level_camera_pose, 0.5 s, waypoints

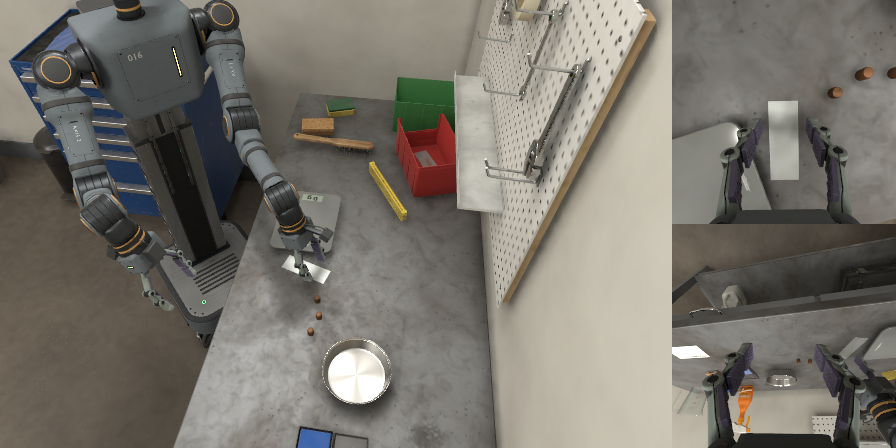R -347 854 556, 42 90 -14, 32 0 95, 81. L -62 970 700, 28 95 -13, -44 0 -90, 60. Camera 1003, 0 76 66, 100 0 0
R413714389542590486532500595081 L485742425528595487456500410060

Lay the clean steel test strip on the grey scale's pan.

L485743425528595487456500410060
